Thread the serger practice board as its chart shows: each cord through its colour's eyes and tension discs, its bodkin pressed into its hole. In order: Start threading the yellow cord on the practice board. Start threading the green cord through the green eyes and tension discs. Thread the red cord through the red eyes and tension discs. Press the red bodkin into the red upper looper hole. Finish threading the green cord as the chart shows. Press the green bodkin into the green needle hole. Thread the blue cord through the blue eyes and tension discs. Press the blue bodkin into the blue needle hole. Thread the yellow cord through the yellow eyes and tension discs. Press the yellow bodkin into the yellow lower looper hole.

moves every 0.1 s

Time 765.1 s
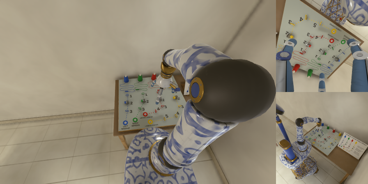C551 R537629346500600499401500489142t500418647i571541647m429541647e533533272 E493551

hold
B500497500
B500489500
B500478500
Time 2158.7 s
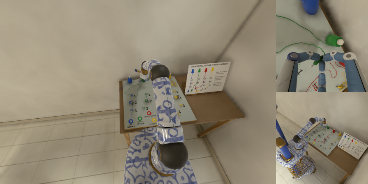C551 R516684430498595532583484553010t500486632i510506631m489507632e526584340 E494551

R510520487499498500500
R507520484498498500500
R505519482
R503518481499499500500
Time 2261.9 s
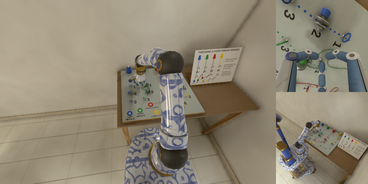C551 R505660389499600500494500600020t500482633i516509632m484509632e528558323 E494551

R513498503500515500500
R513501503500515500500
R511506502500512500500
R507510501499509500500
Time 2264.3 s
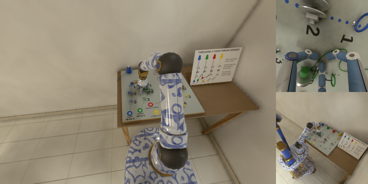C551 R509672388499600500516500599020t500483632i516509632m485509632e529560326 E494551

Rt500499501
hold
Rm499500501
hold
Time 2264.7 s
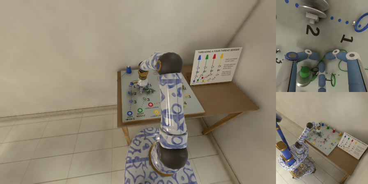C551 R509672388499600500517500599020t500483632i516509632m485509632e529560326 E494551

hold
Ri499499501m499500502
hold
Rt500498502
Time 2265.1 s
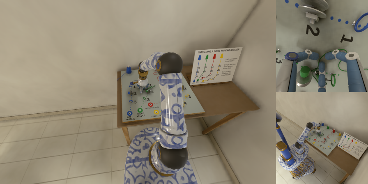C551 R509672388499600500516500599019t500482632i515509633m485509632e529560326 E494551

Ri500500501
Rt500500501i498499500m501500501
Rt500504500i495498500m504498500
R500502499
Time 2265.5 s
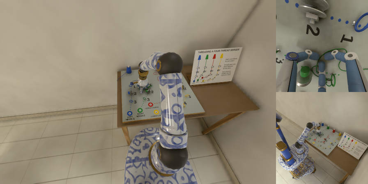C551 R509672388499600500516500599014t500484632i512507632m487508632e529560326 E494551

R500501500t500504500i496498500m504498500
Rt500504500i496497500m504498500
Rt500504500i496497500m504498500
Rt500504500i496497500m504498500
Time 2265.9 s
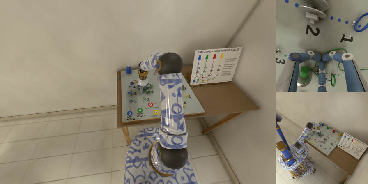C551 R509672388499600500516500599004t500489632i508504632m491505632e529560326 E494551

Rt500504501i496498501m504498501
Rt500504501i496498501m503498501
Rt500504500i496498500m504497500
Rt500505499i495497499m505497499
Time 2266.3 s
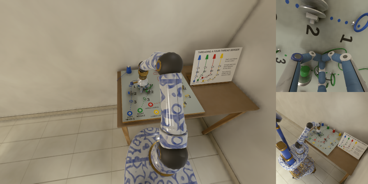C551 R509671388499600500516500599000t500492634i506503634m493504634e529560326 E494551

R501501499t500506499i494497499
Rt500506499m506497499
Rt500507498i494497498m507496498
R501502500t500504497i495497496m504497496
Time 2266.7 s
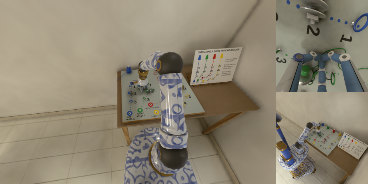C551 R509671388499600500516500599000t500494635i506504636m493504636e529560326 E494551

R501502500t500506495i492495494m508495494
R501501500t500507495i491494493m509495493
hold
Rt500507495
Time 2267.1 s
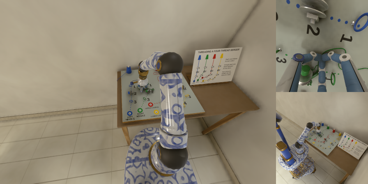C551 R509671388499600500517500599000t500494635i506503635m493504635e529560325 E494551

hold
hold
hold
R500489500m508495494
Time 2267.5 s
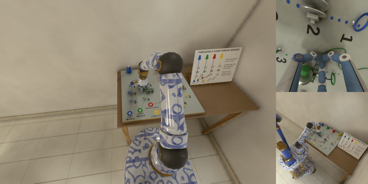C551 R510671388499600500517500599000t500494635i505504635m494504635e529560325 E494551

R500478500
R500473500500500499500
R500473500
R499473500
